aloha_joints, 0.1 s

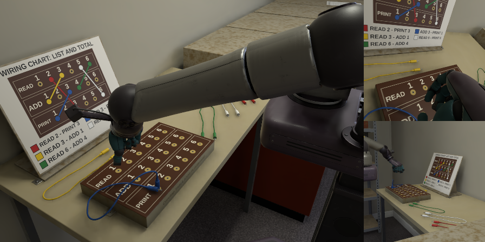R joints -97 71 -66 96 34 45 84, 440 326 151, 11 11 -99, 65 -76 -1, 9, tips 17 30 106, 18 65 107, 6 43 74, -10 40 66, -21 39 59. Torso joints 794. Base. Camera 4 734 612, 44 -73 -52, -85 -52 0
[-1.701, 1.244, -1.155, 1.684, 0.594, 0.778, 1.472, 0.10, 0.017, 0.030, 0.106, 0.018, 0.065, 0.107, 0.006, 0.043, 0.074, -0.010, 0.040, 0.066, -0.021, 0.039, 0.059, 0.794, 0.000, 0.000, 0.000]

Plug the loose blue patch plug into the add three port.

[-1.616, 1.276, -1.132, 1.555, 0.536, 0.991, 1.467, 0.06, 0.017, 0.031, 0.106, 0.018, 0.063, 0.107, 0.006, 0.043, 0.074, -0.010, 0.041, 0.066, -0.021, 0.039, 0.059, 0.794, 0.000, 0.000, 0.000]
